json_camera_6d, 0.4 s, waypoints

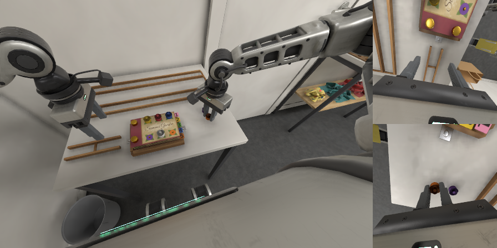R 90 -33 493, 1 57 82, -70 -59 41, 23. L -260 4 374, 1 57 82, 26 79 -55, 70. Base. Head -17 55. Camera 1204, 0 -57 -82
{"right": {"position": [0.090, -0.033, 0.493], "rotation": [-0.716, 0.574, -0.396, -0.698, -0.585, 0.413], "gripper": 0.023}, "left": {"position": [-0.260, 0.004, 0.374], "rotation": [0.965, -0.219, 0.144, 0.262, 0.791, -0.553], "gripper": 0.070}, "base": [0.000, 0.000, 0.000], "head": [-0.297, 0.960]}

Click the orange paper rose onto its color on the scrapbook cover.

{"right": {"position": [0.018, -0.020, 0.436], "rotation": [-0.716, 0.574, -0.398, -0.698, -0.585, 0.412], "gripper": 0.000}, "left": {"position": [-0.325, -0.001, 0.366], "rotation": [0.965, -0.218, 0.148, 0.263, 0.790, -0.553], "gripper": 0.070}, "base": [0.000, 0.000, 0.000], "head": [-0.297, 0.959]}
